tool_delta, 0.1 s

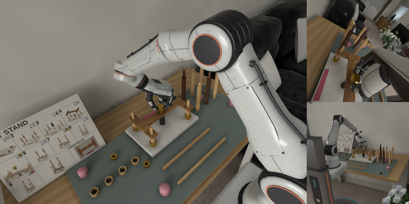R -20 617 692, 1 100 1, 93 -1 37, 30, tips 21 39 176, 33 91 178, 9 90 177, -15 61 79, -31 59 72. Base. Camera 781, -6 65 76, 100 9 0

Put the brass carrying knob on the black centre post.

R500499499500497554485t501514496i499494498m500491496r500500500l501500500 B500500500
